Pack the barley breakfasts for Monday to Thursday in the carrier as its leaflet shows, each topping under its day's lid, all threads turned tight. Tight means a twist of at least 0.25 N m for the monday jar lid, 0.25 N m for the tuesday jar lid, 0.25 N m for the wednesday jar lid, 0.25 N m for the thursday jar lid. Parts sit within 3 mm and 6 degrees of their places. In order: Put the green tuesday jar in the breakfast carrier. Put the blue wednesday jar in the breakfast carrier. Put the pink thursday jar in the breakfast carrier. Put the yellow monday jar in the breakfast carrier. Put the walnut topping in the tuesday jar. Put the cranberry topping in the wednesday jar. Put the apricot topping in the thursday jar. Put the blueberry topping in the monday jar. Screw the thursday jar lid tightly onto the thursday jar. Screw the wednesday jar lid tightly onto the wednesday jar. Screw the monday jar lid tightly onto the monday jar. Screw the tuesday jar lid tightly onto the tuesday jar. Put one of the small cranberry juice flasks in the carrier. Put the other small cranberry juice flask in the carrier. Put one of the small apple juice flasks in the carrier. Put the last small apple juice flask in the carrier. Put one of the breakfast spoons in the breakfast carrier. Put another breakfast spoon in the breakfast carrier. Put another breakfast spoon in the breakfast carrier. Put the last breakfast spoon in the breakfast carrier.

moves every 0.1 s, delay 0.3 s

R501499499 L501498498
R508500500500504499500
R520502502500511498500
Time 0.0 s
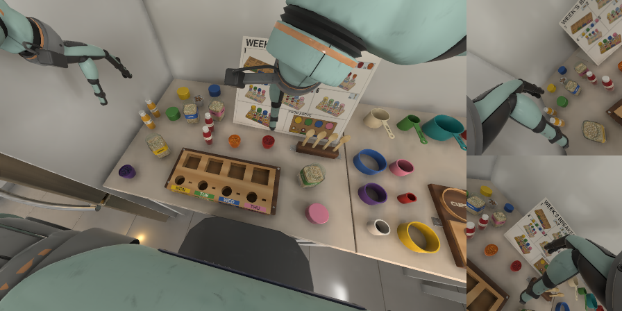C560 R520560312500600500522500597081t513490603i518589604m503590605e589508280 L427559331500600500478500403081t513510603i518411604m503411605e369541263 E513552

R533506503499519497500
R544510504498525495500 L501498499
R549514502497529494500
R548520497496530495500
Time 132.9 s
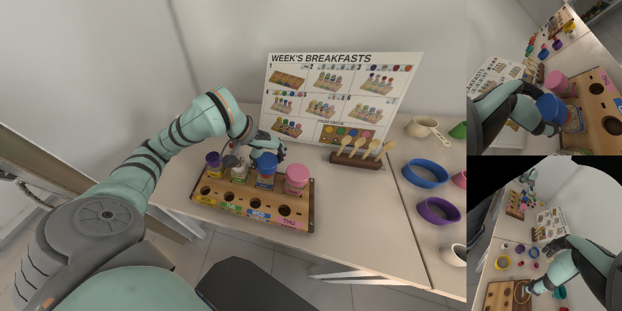C550 R657523235500600500443500582064t512501605i518578605m504578605e617514187 L512585311500600500403500478052t513493604i518428605m504428605e430581323 E533540

L498507499
L498505499
L499503499500502499500
L499502500500509499500
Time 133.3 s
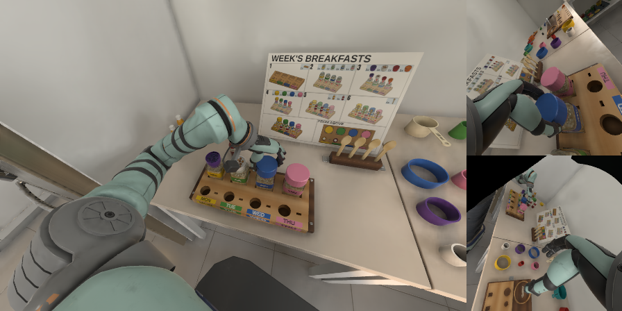C550 R657523235500600500443500582064t512501605i518578605m504578605e617514187 L512589311500600500403500478052t513493604i518428605m504428605e430586321 E533540

L499500500500518500500
L499500500500527500500e507509497
L499500500500534500500
L499500500500540500500e513502502
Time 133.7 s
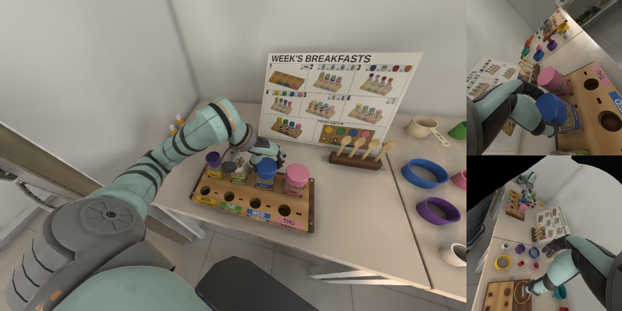C550 R657523235500600500443500582064t512501605i518578605m504578605e617514187 L512591311501600500401501488052t513493604i518428605m504429605e429589319 E533540

L499500500500545500500
L499500500500547500500e520492509
L499500500501547500500
L499500500501547500500e524483513
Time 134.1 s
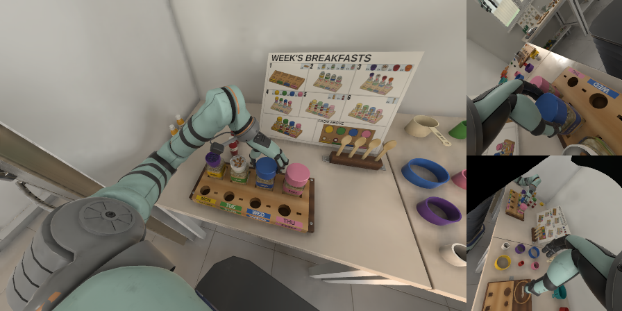C550 R657523235500600500443500582064t512501605i518578605m504578605e617514187 L512591311500600500409500541052t513493604i517429605m504429605e433590319 E533540

L499500500500546500500
L499500500500540500500e516468516
L499500500500533500500e510464516
L498500500500523500500e507472511
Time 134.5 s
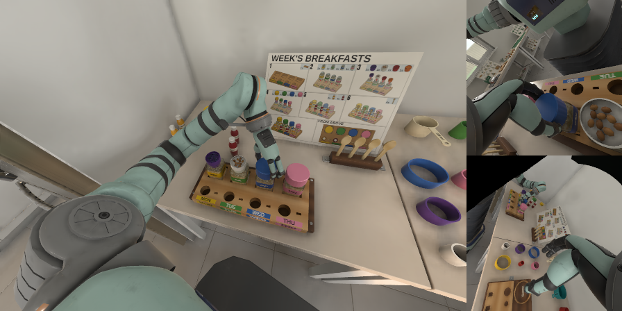C550 R657523235500600500443500582064t512501605i518578605m504578605e617514187 L512591311500600500459500591052t513493604i517429605m504429605e442585324 E533540

L498499500500513500500
L498499500500506500500e503492502
hold
hold
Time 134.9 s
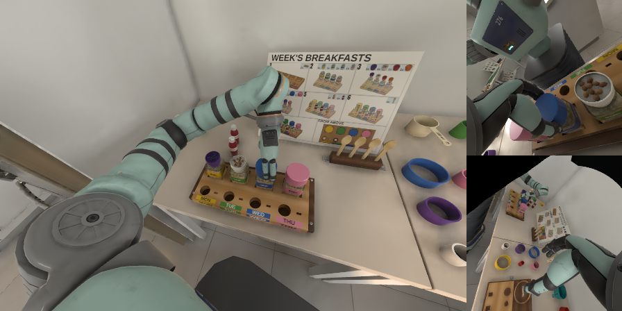C550 R657523234500600500443500582064t512501605i518578605m504578605e616514187 L512591311500600500501500600052t513493604i517429605m504429605e446571330 E533540

hold
L499500500t500487500i500507500m500504500
Lt500496500i500502500m500502500
Lt500501500i500499500m500499500
Lt500501500i500499500m500499500
Lt500502500i500498500m500498500
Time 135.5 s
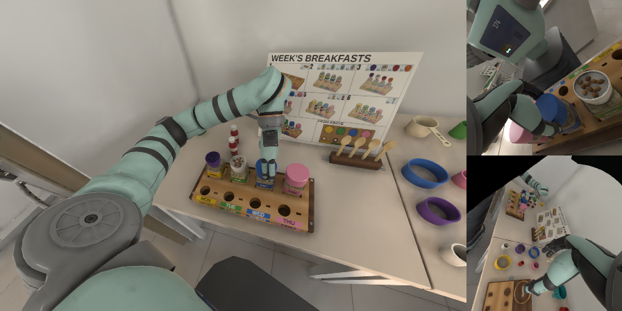C550 R657523235500600500443500582064t512501605i518578605m504578605e616514187 L512591311500600500504500600053t513494604i518428605m504428605e447569330 E533540

Lt500502500i500498500m500498500
Lt500505500i500495500m500495500
Lt500504500i500496500m500496500
Li500498500
hold
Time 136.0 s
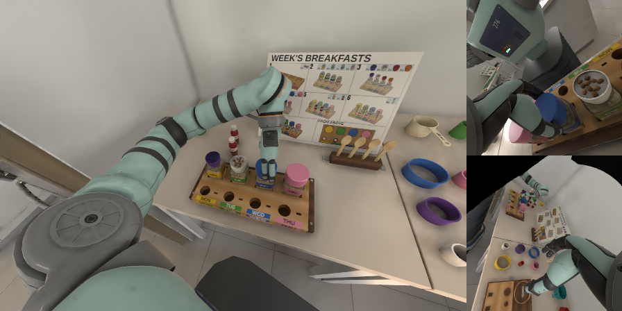C550 R657523235500600500443500582064t512501605i518578605m504578605e616514187 L512591311500600500504500600058t513496604i518425605m504426605e447569330 E533540

L499498499500499500500
L499499499500492500500
L498499500500483500500
L498498500500473499500
L498499500500465499500
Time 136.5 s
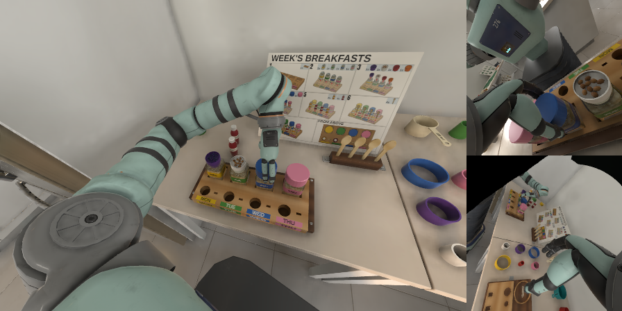C550 R657523235500600500443500582064t512501605i518578605m504578605e616514187 L512591311500600500504500600064t513499604i518422605m504423605e447569330 E533540

L498499500500457500500
L499499499500450500500e469514489
L499499500500447500500
L499499500499446499500e471504490
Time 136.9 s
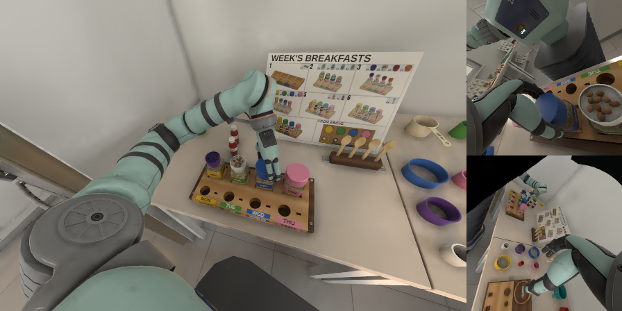C550 R656523235500600500443500582064t512501605i518578605m504578605e616514187 L512591311500600500464500593064t513499604i518422605m504423605e439573328 E533540

L499498499500448499500
L499499499500454499500t500499500e487494497
L499499500500465499500
L499499500500475499500
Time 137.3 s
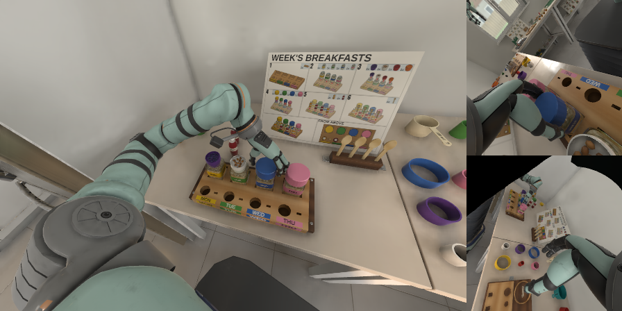C550 R657523234500600500443500582064t512501605i518578605m504578605e617514187 L512591311500600500408500539064t513499604i518422605m504423605e425576324 E533540

L499498500500486500500
L499498499500494500500
hold
hold
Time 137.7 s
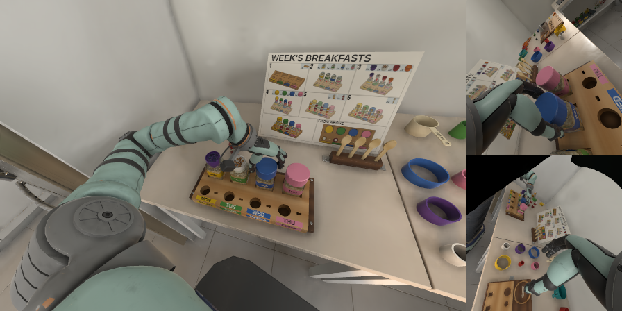C550 R657523235500600500443500582064t512501605i518578605m504578605e617514187 L512591311501600500401501484064t513499604i518422605m504423605e421573324 E533540

L499499500500500500500
hold
hold
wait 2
L499499500
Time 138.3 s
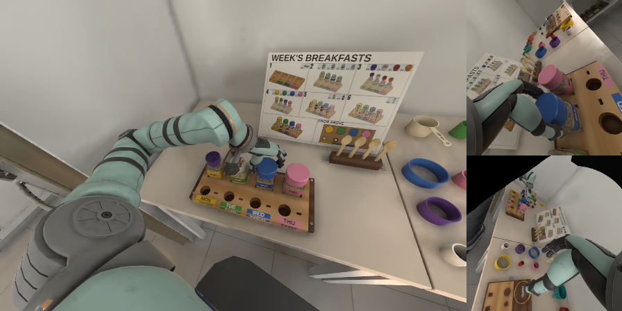C550 R657523235500600500443500582064t512501605i518578605m504578605e617514187 L512591311501600500402501478064t513499604i518422605m504423605e421572324 E533540

hold
L499499500
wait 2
Lt500494500i500505500m500506500
Lt500488500i500511500m500511500
Lt500487500i500512500m500512500
Lt500501500i500508500m500510500
Lt500494500i500502500m500500499
Lt501486499i500505499m500501499
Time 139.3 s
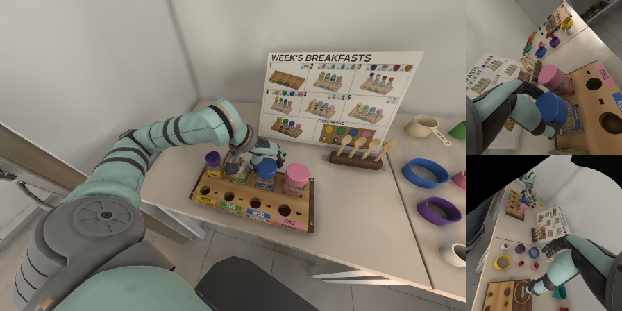C550 R657523235500600500443500582064t512501605i518578605m504578605e617514187 L512591311500600500402500478055t513495604i518427605m504428605e421572324 E533540

Lt501478498i499507499m500501499
Lt501481498i499509499m500503499
L499498500500504500500t501481498i499512499m500506499
L499498500500513500500t501482498m500507499
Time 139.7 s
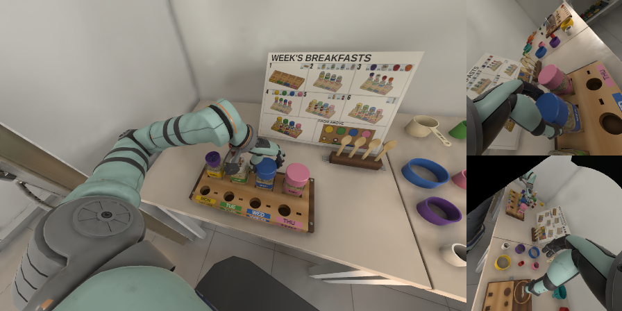C550 R657523235500600500443500582064t512501605i518578605m504578605e616514187 L512591311500600500402500478052t513495604i518429605m504430605e421572324 E533540

L499499499500523500500e501510497
L499499499500530500500
L499499500500537500500
L499499500500543500500e517507503
